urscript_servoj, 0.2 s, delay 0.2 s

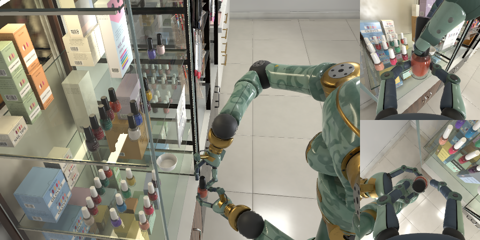R joints 66 48 -84 121 -124 61 -61, 364 -58 1143, 32 37 -87, 74 -67 -1, 29, tips 0 -20 96, 0 20 97. L joints -7 5 -29 106 -146 18 -123, 362 -55 1103, 76 -63 -14, -64 -77 0, 19, tips 0 16 96, 0 -15 95. Torso joints 630. Camera 271 553 1855, 18 -76 -62, -98 -17 -7
servoj([1.1464, 0.8417, -1.4701, 2.1137, -2.1628, 1.0572, -1.0675]) # right
rq_move(165) # right
set_thumb([0.000, -0.020, 0.096]) # right
set_index([0.000, 0.020, 0.097]) # right
servoj([-0.1225, 0.0958, -0.5142, 1.8538, -2.5424, 0.3123, -2.1536]) # left
rq_move(195) # left
set_thumb([0.000, 0.016, 0.096]) # left
set_index([0.000, -0.015, 0.095]) # left
set_torso([0.630])

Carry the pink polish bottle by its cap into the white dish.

servoj([1.0622, 0.9325, -1.4483, 2.1681, -2.2928, 0.8585, -1.0889]) # right
rq_move(166) # right
rq_move(240) # left
set_thumb([0.000, -0.017, 0.072]) # left
set_index([0.000, 0.025, 0.060]) # left
